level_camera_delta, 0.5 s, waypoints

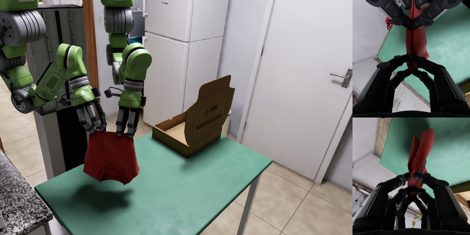R -234 483 765, 38 87 -31, 10 29 95, 2, tips 17 -7 146, 18 11 146, -18 6 148, -18 -4 147. L -134 484 755, -11 95 -28, 11 29 95, 0, tips 18 7 147, 18 -9 148, -18 -6 147, -18 10 146. Base. Camera 747, 4 48 88, 100 -7 0

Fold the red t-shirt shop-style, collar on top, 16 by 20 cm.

R491510488509523495498t501517492i500477489m500473485r500526485 L482509463509522494499t500482491i500528485m500525485r500476487 B500500500
